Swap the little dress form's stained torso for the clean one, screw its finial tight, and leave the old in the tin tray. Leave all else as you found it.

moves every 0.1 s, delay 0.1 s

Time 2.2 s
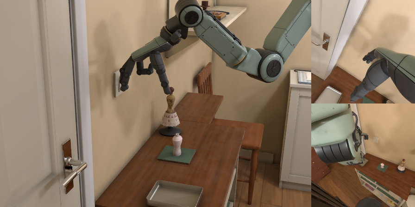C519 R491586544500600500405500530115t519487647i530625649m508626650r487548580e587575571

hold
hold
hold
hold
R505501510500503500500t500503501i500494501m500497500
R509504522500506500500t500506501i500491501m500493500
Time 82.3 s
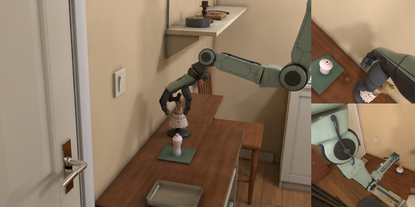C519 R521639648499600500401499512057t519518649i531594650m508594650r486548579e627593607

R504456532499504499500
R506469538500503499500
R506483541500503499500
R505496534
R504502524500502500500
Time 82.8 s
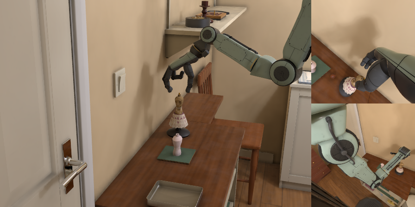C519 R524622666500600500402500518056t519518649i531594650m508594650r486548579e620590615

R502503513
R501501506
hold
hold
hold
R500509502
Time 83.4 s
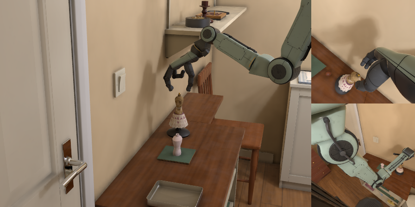C519 R525623671500600500402500519056t519518649i531594650m508594650r486548579e619589618

R501517503
R501524502
R500526501
R500523501
R500517500
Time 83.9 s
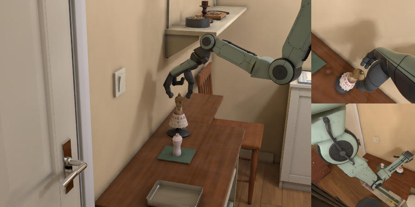C519 R525633672500600499402500519056t519518649i531594650m508594650r486548579e620590617

R500509500
hold
hold
Rt501503500i500499500m500499500
Rt501506500i500495500m500495500
Rt500509500i500492500m500492500
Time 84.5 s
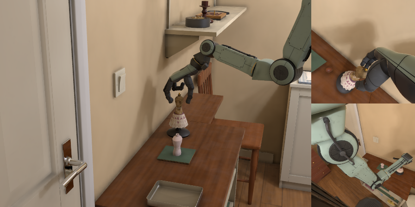C519 R525638672500600500402500519056t519519649i531594650m508594650r486548579e621590617

Rt500510500i500490500m500490500
Rt500511500i500490500m500489500
Rt500510500i500490500m500490500
Rt500503499i500499500m500499500
Rt501510497i499497499m499498498r500501497
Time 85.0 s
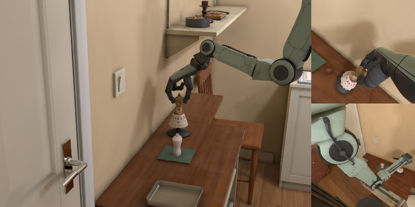C519 R525638672500600500402500519030t519531649i531581650m509580650r486548579e621590617

Rt502517495i499494498m499495497r500500496
Ri499492498m499493497
R500498500t502518496i499490498m500492498r500500497
R500491500r500500497
R500482500r500500497
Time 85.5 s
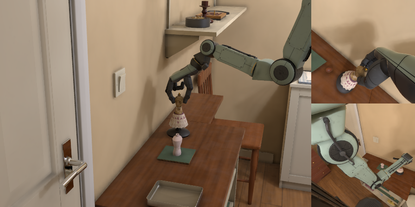C519 R525638672500600500402500519028t519533648i531581650m508579649r486548575e621590617

R500472500t502517495r500501497
R500464500r500501497
R499461500
R499462500i499490497r500501497
R500469500
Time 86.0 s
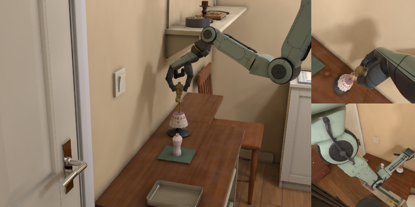C519 R525622672500600500402500519028t520533648i531581650m508579649r486549570e619589619

R500478500
R500489500r500502499
hold
hold
hold
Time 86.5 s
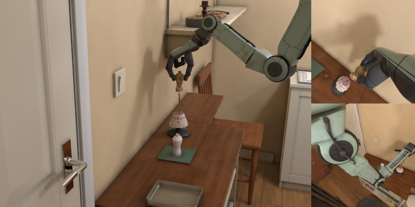C519 R525612672500600500402500519028t520533648i531581650m508579649r486552567e616588621

R499498489
R499497476
R498500463
R497504454
R497508447
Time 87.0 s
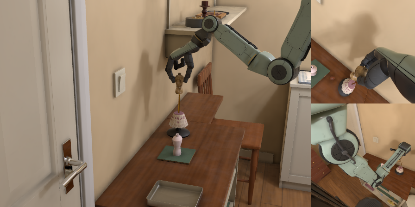C519 R524611660500600500402500519028t520533648i531581650m508579649r486552567e618590616

R497510444
R497511443
R497512443
R497512443
R497513443
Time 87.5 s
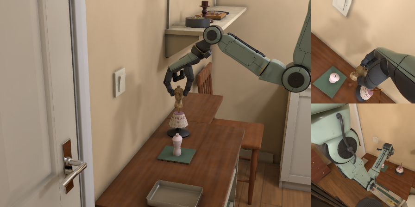C519 R522617629500600500402500520028t520533648i531581650m508579649r486552567e627593604

R497514443
R497514443
R497514444
R497516443
R497516444
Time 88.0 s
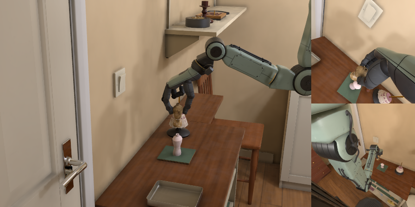C519 R520625598500600501402500520028t520533648i531581650m508579649r486552567e632594598

R496516444
R496517444
R497519445
R497520445
R497520446
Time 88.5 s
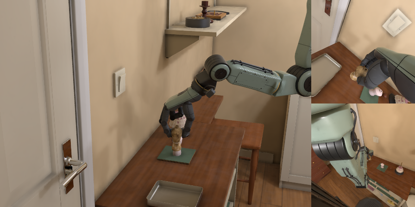C519 R517635567500600501402500520028t520533648i531581650m508579649r486552567e628593593

R497522447
R497525448
R497528453
R498530461
R499531476
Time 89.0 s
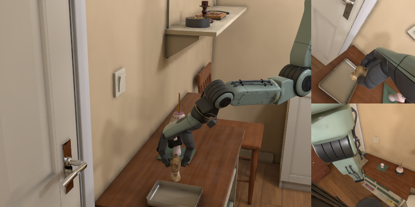C519 R515649539500600501402500519028t520533648i531581650m508579649r486552567e619590583

R499531489
R500526498
R500517501
R500508502
R499502501
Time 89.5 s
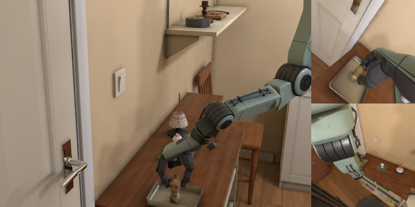C519 R515662534500600500402500519028t520533648i531581650m508579649r486552567e616589579

hold
hold
R500502501t501513497i499492498m500495498
R500502501500501500500t500504499i500497499m500498499
Rt500499500i500501500m500501500
hold
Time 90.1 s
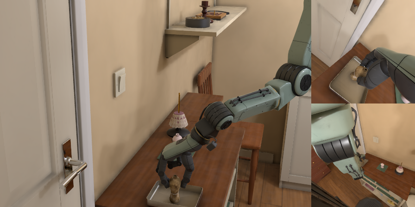C519 R515663534500600500402500520029t519532648i531581649m508579649r486552567e616589579

R500501501i500501500m500501500
R500501501501501499500t501500500i500501500m500501500
R500500501t500498500i500503500m500503500
R500497500500501500500t500493500i500507500m500508500r500498503
R500489500500500501500t500489500i500510500m500511500r500497507
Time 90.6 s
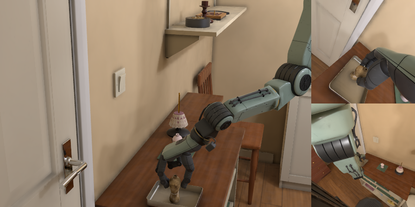C519 R515663534501600500402501521035t520529648i531584650m508582649r486552568e615588579

R500480501500498500500t500490500i500509500m500510500r500497508
R500472502t500494500i500504500r500499507
R500468506r500500505
R501473520500501500500
R502481535500502500500r500500502
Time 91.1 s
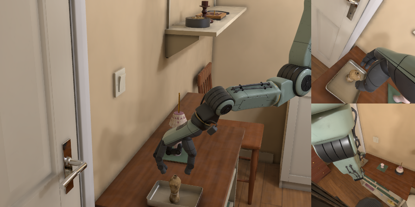C519 R515649536500600500402500520056t519518648i531594650m508594649r486549578e617589581

R503486549500502500500
R504490558500503500500
R504494562500503499500
R504497562501503499500
R504499561501503500500
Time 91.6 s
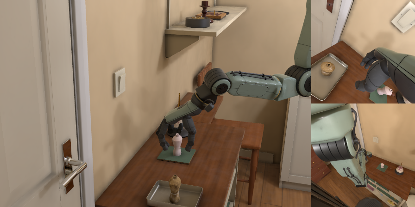C519 R517643565500600499403501524056t519518648i531593650m508594649r486549579e627593591

R504501561
R504502562501503500500
R504503562501503500500
R504505558501503500500
R503508552501503500500
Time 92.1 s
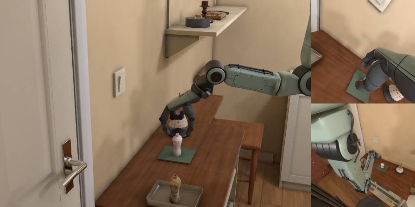C519 R520644599501600499404501529056t519518648i531593650m508594649r486549579e635594598

R502509539
R501509526501501500500
R501507513
R500503505501501501500
hold
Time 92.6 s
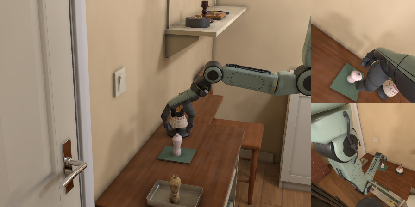C519 R521648615500600500405501531056t519518648i531593650m508594649r486549579e636594599

hold
hold
R499508501
R498516502
R498521502
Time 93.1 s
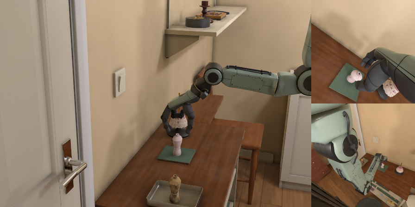C519 R521651616500600500405500532056t519518648i531593650m508594649r486549579e636594599

R499523501500501500500
R500521500
R500515500
R500508500
hold
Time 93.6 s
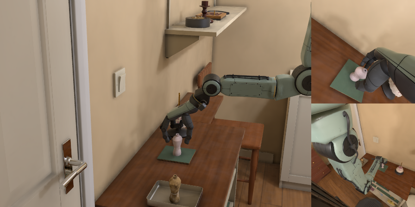C519 R521661616500600500405500532056t519518648i531593650m508594649r486549579e635594599

hold
hold
Rt500504500i500497500m500497500
Rt500507500i500493500m500494500
Rt500510500i500491500m500491500
Rt500511500i500490500m500490500
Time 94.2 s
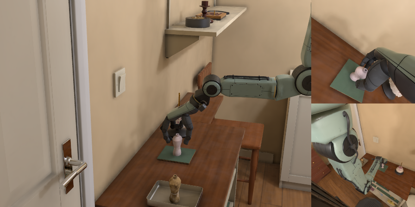C519 R521661616500600500405500532047t519523648i531589650m508589649r486549579e635594599

Rt500510500i500489500m500489500
Rt500509500i500496500m500496500
Rt500497500i499501500m500496500
Rt501503499i499498500m500499500
Rt501511497i499493498m500495498r500500497
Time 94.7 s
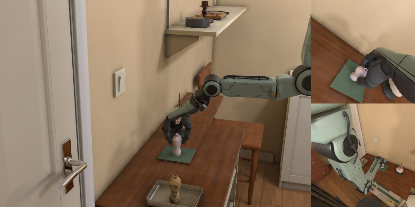C519 R521661616500600500405500532032t519529649i531582650m508579650r486549579e635594599

Rt501518496i499491498m500494498
R500497500t501516496r500500496
R500492500t502517496i499491498m499494498r500500497
R500487500m499493498r500500497
R500482500r500500497
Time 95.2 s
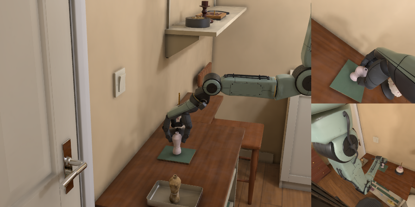C519 R521659616500600500405500532028t519532648i531580650m508579649r486549575e635594599

R500481500t502517496i499490498r500501497
R500485500m500493497r500501497
R500490500r500501497
Rt502518495i498490497m500492497r500501497
hold
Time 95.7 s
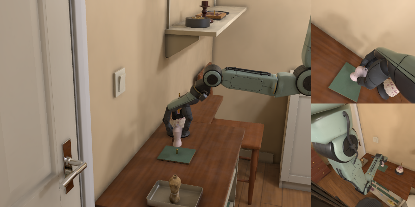C519 R521651616500600500405500532028t519532648i531580650m508578649r486550570e636594599

hold
R500487507500499500500r500501499
R500473516500498500500
R501465527
R502461536500498499500
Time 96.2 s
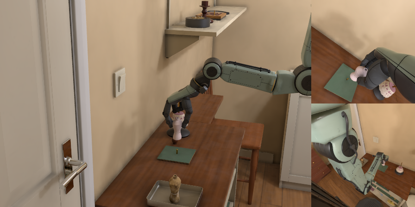C519 R521644621500600500405500531028t519532648i531580650m508578649r486551568e635594600

R502460542500497499500
R502460546500497500500
R503462548500498500500
R503463549500498499500
R503466550500498499500
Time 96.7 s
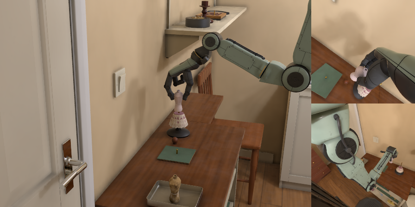C519 R523622645500600500404500526028t519532648i531580650m508578649r486552568e628593605

R503469551500498499500
R503476546500498499500
R502484539501498500500
R502496526
R501504513
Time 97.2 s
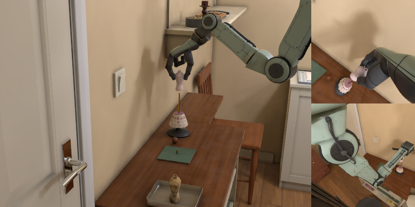C519 R524609670500600500403500522028t519532648i531580650m508578649r486552568e617589619

R501506505
R500503502
R500502501
hold
hold
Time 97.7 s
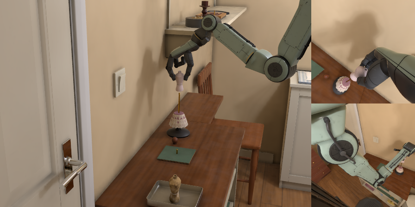C519 R525611672500600500403500522028t519532648i531580650m508578649r486552568e616588620

R500500500500499500500
hold
hold
R499504500
R499508501
